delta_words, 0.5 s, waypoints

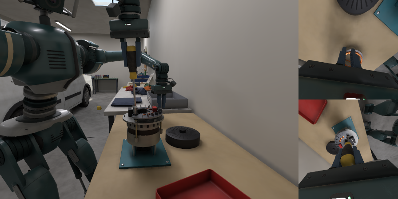R -54 -26 483, 3 99 17, -99 1 12, 29. L 70 196 812, 0 100 1, -90 0 -43, 15. Base. Camera 327, 0 19 98, 100 0 0

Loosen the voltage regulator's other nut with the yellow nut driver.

R right 3 up 2 away 20 tipnear 6 ccw 30 tipright 3 close 29 L right 0 B500500500
